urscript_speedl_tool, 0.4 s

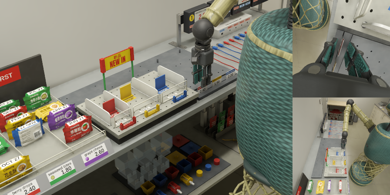R 195 953 1669, 0 100 0, -66 0 75, 32. Camera 975, -2 52 85, 100 4 0

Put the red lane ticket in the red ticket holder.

speedl(in_tool([0.005, 0.001, 0.018, 0.00, 0.00, 0.00]), a=5)
rq_move(182)
